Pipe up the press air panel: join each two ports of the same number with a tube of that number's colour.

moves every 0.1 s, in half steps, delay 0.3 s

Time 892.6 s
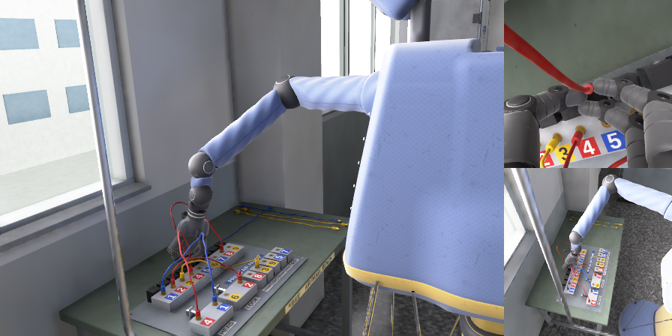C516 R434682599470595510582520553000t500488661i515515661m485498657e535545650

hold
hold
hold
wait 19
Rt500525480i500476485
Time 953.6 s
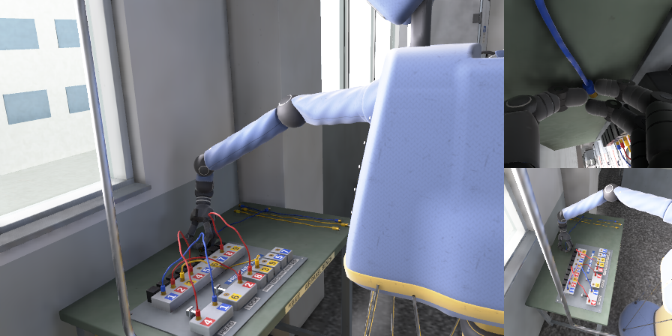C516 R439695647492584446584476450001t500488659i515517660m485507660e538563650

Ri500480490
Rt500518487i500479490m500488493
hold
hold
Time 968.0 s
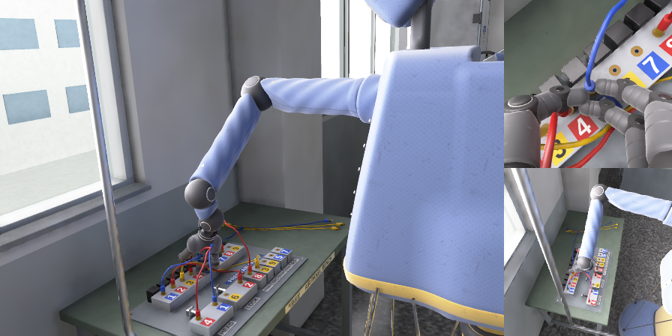C516 R446682591471582549594517528000t500490660i515517662m485499658e507543625

Rt500492498i500500498m500519502
R501498496t500490500i500501499
R501496496497500499500t500491501i500503500
R499490498490502495500t500496500i500502500m500505501
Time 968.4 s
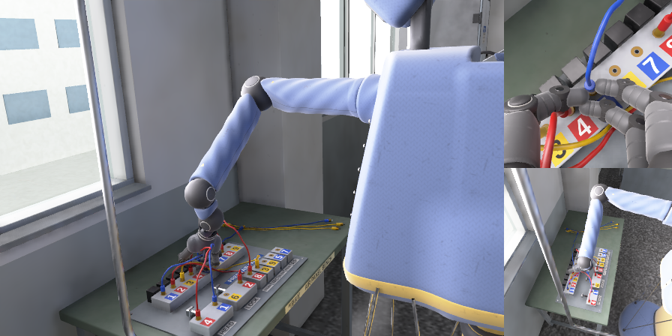C516 R446682591471583548595516528000t500488659i515516661m485503657e507543626

R501486502480502489500t500500499
R501484504475502487500t500501500
R499482503471502488500
R498482501471502486500
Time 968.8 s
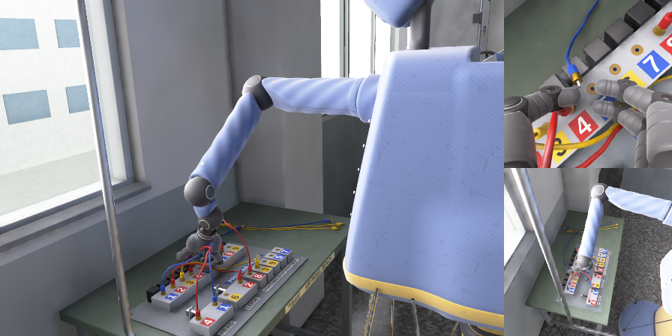C516 R446681591474586544595515527016t500479658i515518660m485517660e512541630

R498482501471500486500
R496482501473500487500
R499486503476500491500e536498529
R500490500
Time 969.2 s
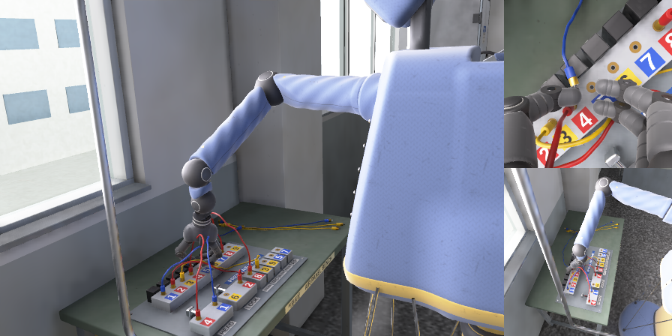C516 R446679591484595525597510523016t500480659i515518660m485518660e522540640

R502494499496500499500
hold
hold
hold
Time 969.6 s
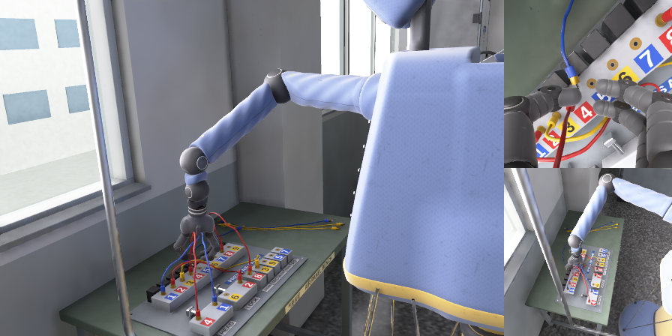C516 R446677591490599512597507522016t500480659i515518660m485518660e527539644

hold
R501500497
hold
hold
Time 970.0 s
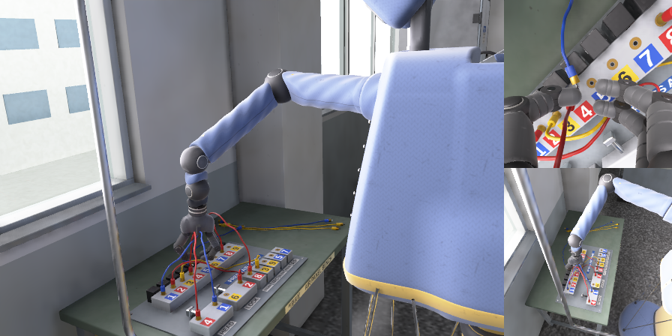C516 R446677592490599512597507521016t500480659i515518660m485518660e527539644

hold
R494494506491500492500t500498500i500502500m500503500
R487492512483500484500
R485492513475500481500m500502500
R484496509472502477500
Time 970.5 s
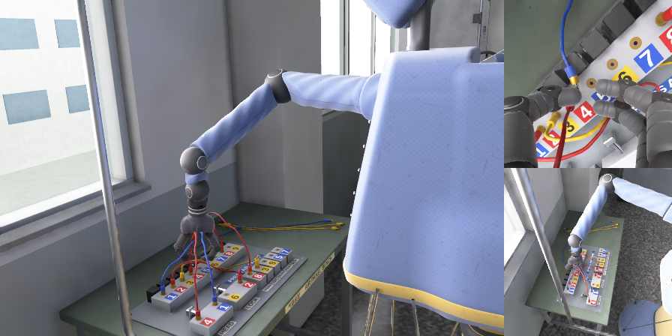C516 R446677592491599511597507521016t500480659i515518660m485518660e527539644

R485498505470502478500
R485502500470502478500
R485504498470502478500
R485504498471502480500
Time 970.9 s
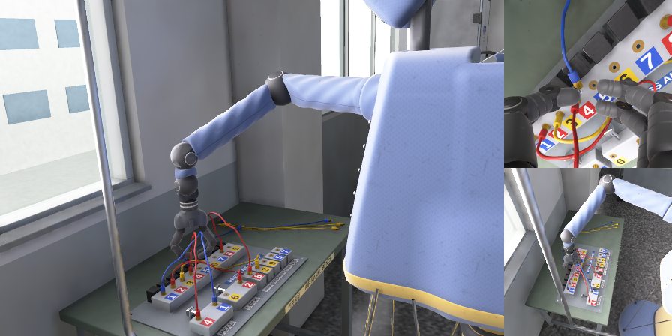C516 R443676594507599492598495520020t500478659i515520660m485521660e526543643

R485506500471502480500
R487506500473502479500
R491510497479502486500e447524450
R494514495487500492500e459516456
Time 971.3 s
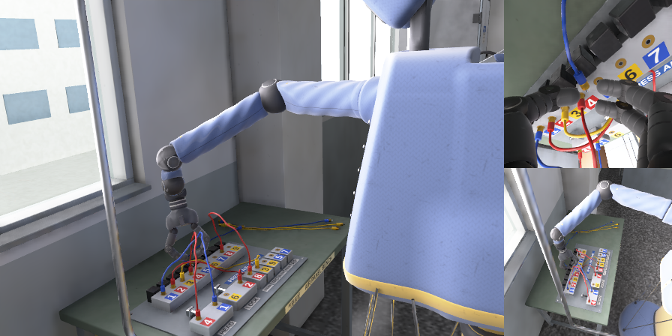C516 R440678594523592469596483521020t500478659i515520660m485521660e518550636

R497514499494500495500e471514467
R502516499e483510478
hold
R501500497
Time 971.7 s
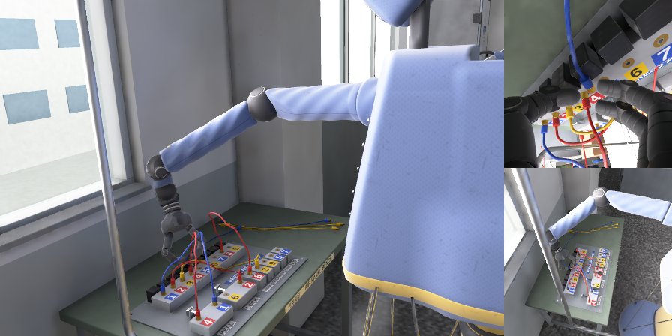C516 R438681593532584456594477524020t500478659i515520660m485521660e510553629

hold
hold
hold
hold
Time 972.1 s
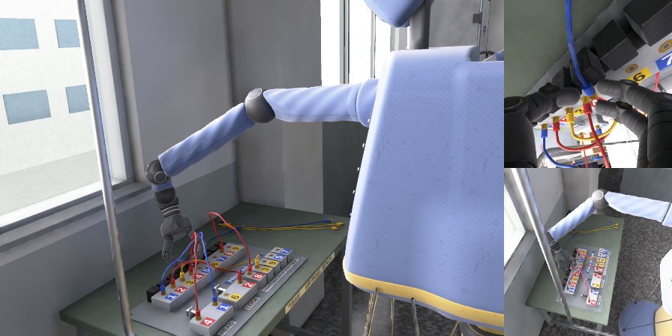C516 R438682594532584455594476523020t500478659i515520660m485521660e509553628

hold
hold
R503496495
hold
R501496497
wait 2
